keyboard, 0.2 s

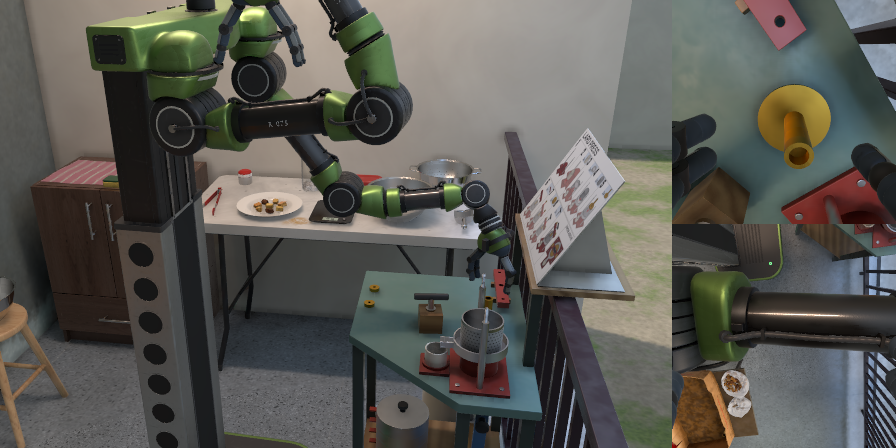R -139 192 1187, 0 100 0, 98 0 -20, 126, tips 0 -75 146, 12 74 147, -12 74 147. L 400 840 1531, 0 100 0, 64 0 -77, 87, tips 0 53 146, 12 -51 147, -12 -51 147. Base. Camera 1762, 0 40 92, 100 1 0

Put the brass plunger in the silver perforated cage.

L> a3 f18 s13 x20 thumb 0 -8 0 index 0 9 0 middle 0 9 0
